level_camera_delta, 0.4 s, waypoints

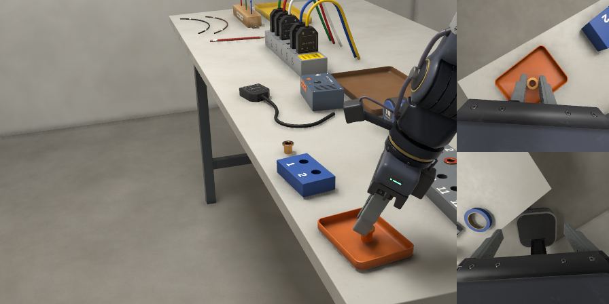R 765 219 701, 0 100 0, 93 0 -36, 110. L 164 451 704, -38 91 16, 38 0 93, 21. Camera 488, -3 43 90, 100 6 0

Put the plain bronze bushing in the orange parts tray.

R500500500500500500500 L500500500500502500511
